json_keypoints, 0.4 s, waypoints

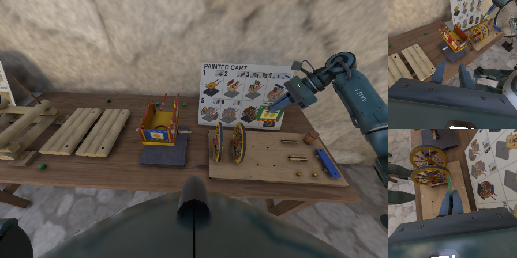R 531 -294 189, 3 62 -78, 100 -6 -1, 5. L 324 384 371, 49 -59 -64, -77 -64 -1, 32. Base. Head 0 48. Camera 108 0 542, 67 0 -74, 0 -100 0
{"right": {"points": [526.9, -368.5, 283.2, 518.2, -292.8, 189.6, 543.1, -294.3, 189.4]}, "left": {"points": [265.2, 455.5, 447.6, 304.1, 367.8, 371.0, 344.4, 400.9, 371.3]}, "base": [0.0, 0.0, 0.000], "head": [0.001, 0.837]}

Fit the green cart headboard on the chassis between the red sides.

{"right": {"points": [545.8, -214.9, 344.7, 538.7, -140.7, 250.2, 558.7, -141.7, 250.0]}, "base": [0.0, -0.2, 0.000]}
